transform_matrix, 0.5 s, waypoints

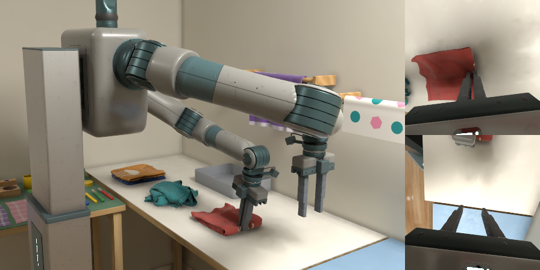R 500 -410 152, 0 0 -100, 100 0 0, 56. L 457 -153 22, 0 22 -97, 0 -97 -22, 7. Base. Camera -459 -1278 631, 54 82 -20, 83 -55 1
right matrix: 0.000 1.000 -0.004 0.500 1.000 0.000 0.004 -0.410 0.004 -0.004 -1.000 0.152; gripper: 0.056
left matrix: 1.000 -0.004 0.003 0.457 -0.005 -0.975 0.223 -0.153 0.002 -0.223 -0.975 0.022; gripper: 0.007
base: 0.000 0.000 0.000

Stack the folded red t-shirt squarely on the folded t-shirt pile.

left matrix: 1.000 -0.004 -0.002 0.457 -0.004 -0.990 0.138 -0.096 -0.003 -0.138 -0.990 0.158; gripper: 0.008
